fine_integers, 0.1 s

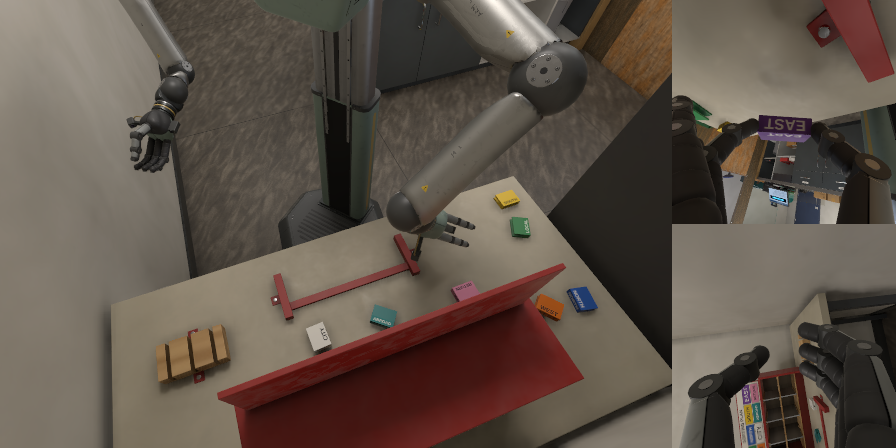R 499 -252 176, 93 33 -18, -16 -7 -98, 30, tips 0 -24 144, 23 23 146, 0 23 147, -23 23 147. L 224 466 74, -56 10 -82, 4 -99 -15, 51, tips 0 36 145, 23 -91 139, 0 -32 147, -23 -91 139. Base. Camera 764 523 858, -44 -30 -85, -52 85 -2
49920,-25174,17608,-15056,10491,-8879,2960,0,-2427,14441,2303,2276,14629,0,2302,14659,-2303,2284,14654,22391,46558,7372,-28757,-1291,8744,5098,0,3619,14471,2303,-9111,13851,0,-3249,14650,-2303,-9084,13880,0,0,0

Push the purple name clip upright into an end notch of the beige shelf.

49970,-25209,17570,-15057,10500,-8871,3011,0,-2464,14465,2303,2311,14636,0,2372,14677,-2303,2249,14645,26090,45317,8281,-27560,-5714,6997,3636,0,2750,14307,2303,-8780,14075,0,-1852,14352,-2303,-9020,13943,-4,-1,-4
